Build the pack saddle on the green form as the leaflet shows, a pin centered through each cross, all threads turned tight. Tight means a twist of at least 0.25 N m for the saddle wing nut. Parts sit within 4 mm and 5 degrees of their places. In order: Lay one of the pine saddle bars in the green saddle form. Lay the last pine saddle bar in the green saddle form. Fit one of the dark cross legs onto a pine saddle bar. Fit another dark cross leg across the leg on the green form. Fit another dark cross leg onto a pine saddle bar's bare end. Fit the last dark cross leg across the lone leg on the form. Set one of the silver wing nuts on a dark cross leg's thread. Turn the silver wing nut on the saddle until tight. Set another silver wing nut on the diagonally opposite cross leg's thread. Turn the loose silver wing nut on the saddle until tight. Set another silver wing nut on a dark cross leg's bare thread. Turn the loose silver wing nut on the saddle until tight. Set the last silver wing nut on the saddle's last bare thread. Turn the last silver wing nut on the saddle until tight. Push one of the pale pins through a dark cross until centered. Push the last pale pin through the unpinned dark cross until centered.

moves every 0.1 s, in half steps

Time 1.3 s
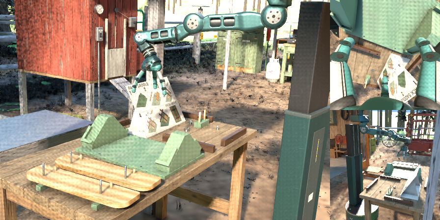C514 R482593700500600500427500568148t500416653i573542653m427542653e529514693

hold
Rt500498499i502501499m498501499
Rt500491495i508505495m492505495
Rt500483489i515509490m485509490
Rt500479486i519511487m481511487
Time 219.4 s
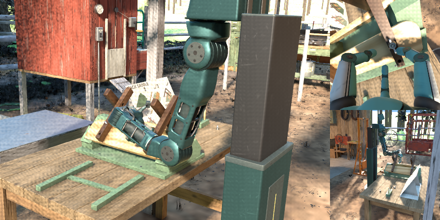C514 R476628636541571558513558420052t500469652i534520654m473516652e505613549

R491460507i494497499
R501450534i493496499
R509472546
R514504537
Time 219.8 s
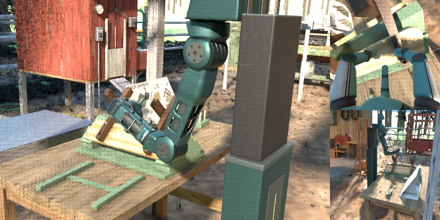C514 R475621640540571558512559420047t500469652i528516653m473516652e502611552

R527516514
R534506493
R534506476
R529516468i505503501
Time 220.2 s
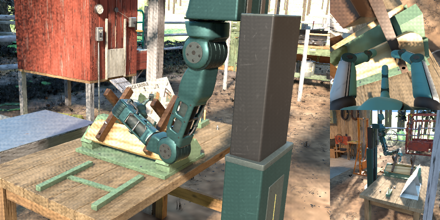C514 R480622640540571558512559420042t500469652i522513651m473516652e505613551

R511526468i507504502
R492536469i510506503
R471542479i513508505
R459530496i508505503
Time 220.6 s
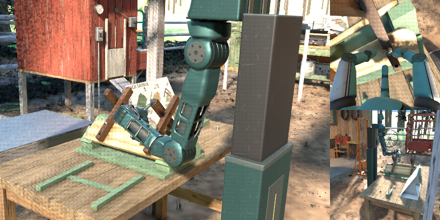C514 R481627636540571558513559420047t500469652i528516652m473516652e508614547

R462500499
R476480491i498499500
R491460507i495497499
R501450534i493496498
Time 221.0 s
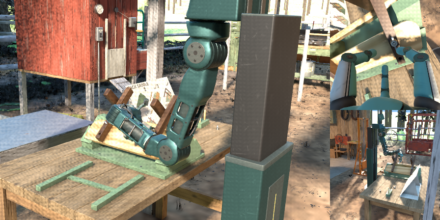C514 R474625636540571558513559420051t500469652i533519654m473516652e504612549

R510472544i494497498
R515506535
R527516514
R534506493
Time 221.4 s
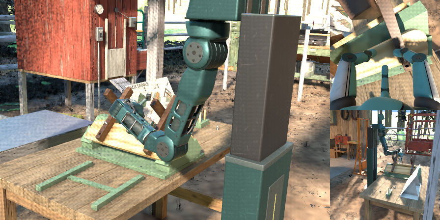C514 R476623642540571558513558420046t500469652i527516652m473516652e503612553

R536506477i502501501
R528516470i505503502
R511526468i507504503
R493534472i509505503
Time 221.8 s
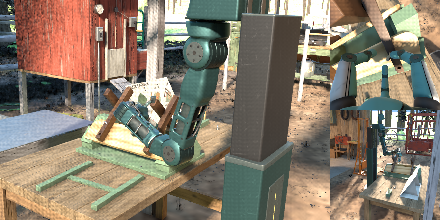C514 R481624638540570559513559420041t500469652i520512650m473516652e508613548

R478534486i511506504
R469528497i514508504
R473526499i514508504
R484526497i511507504
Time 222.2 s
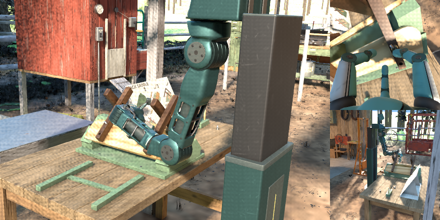C514 R477626637541569559514560421046t500469652i527516651m473516652e505613549

hold
hold
R492514482
R488498479i505503503
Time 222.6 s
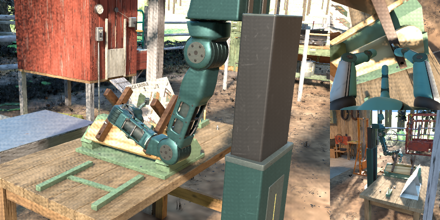C514 R476625637541569559515559421048t500469652i530517653m473516652e504613549

R493480502i505503502
R503466533i504502501
R510480542i499499499
R516506531i495497498
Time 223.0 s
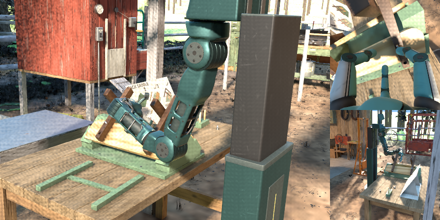C514 R475621640541571558513558420051t500469652i534519654m473516652e502611553

R529516513i493496499
R541514504i494496499
R541516487i499500501
R530524475i505503503
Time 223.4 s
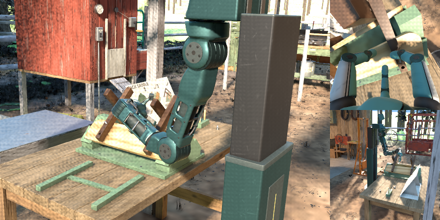C514 R480622640541571558512559420039t500469652i518511648m473516652e505613551

R511536470i509505505
R490542475i512507506
R473536492i513508506
R467526503i515509506
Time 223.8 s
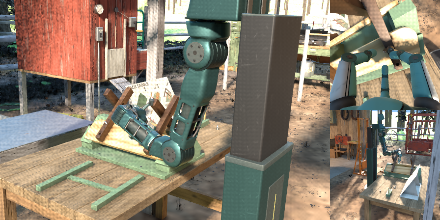C514 R478627636541570558513559420041t500469652i520511650m473516652e507613548

R475506498i515509505
R484480492i511506502
R494458511i499500499
R502454535i495497498
